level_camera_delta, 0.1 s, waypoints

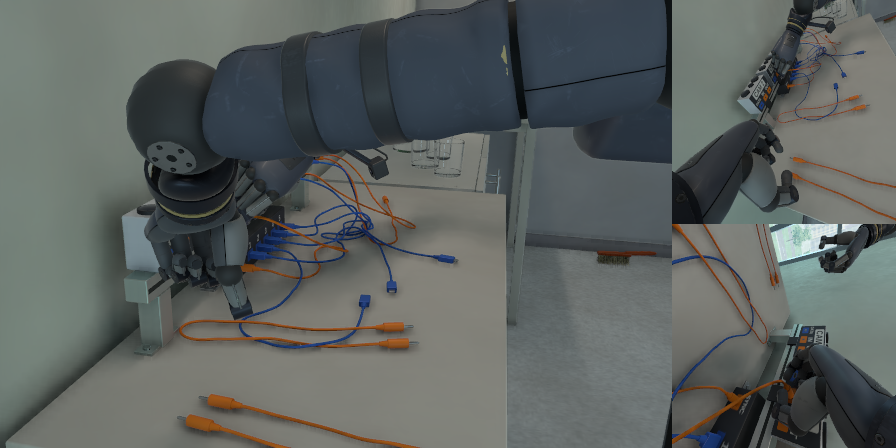R -129 289 898, -62 76 20, -30 0 -95, 6, tips 18 32 106, 18 62 108, 6 44 74, -10 40 66, -21 39 60. L -91 254 546, 16 98 8, 37 2 -93, 16, tips 17 -25 106, 17 -68 107, 6 -44 74, -10 -40 66, -21 -39 60. Base. Camera 397, 0 31 95, 100 -1 0

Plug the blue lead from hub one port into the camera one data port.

R519478495500500501501t500499500i500500500m499500500r500500500l501500500 L500500501500500500499t500500501m500500499r500499500l500501499 B500500500
